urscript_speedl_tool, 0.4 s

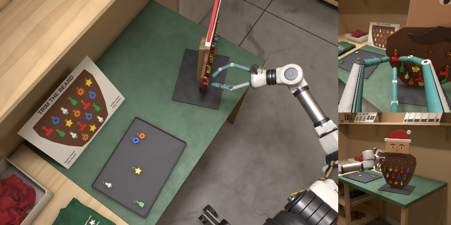R 147 1161 608, -92 36 12, 30 47 83, 32, tips 0 -23 199, 19 11 200, -19 12 200. Base. Camera 1415, -3 93 38, 100 3 0

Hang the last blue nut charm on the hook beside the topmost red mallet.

speedl(in_tool([-0.150, -0.072, -0.012, 0.00, -0.48, 0.21]), a=5)
rq_move(208)
set_thumb([0.000, 0.000, 0.000])
set_index([0.000, 0.000, 0.000])
set_middle([0.000, 0.000, 0.000])
set_base([0.000, 0.000, 0.000])
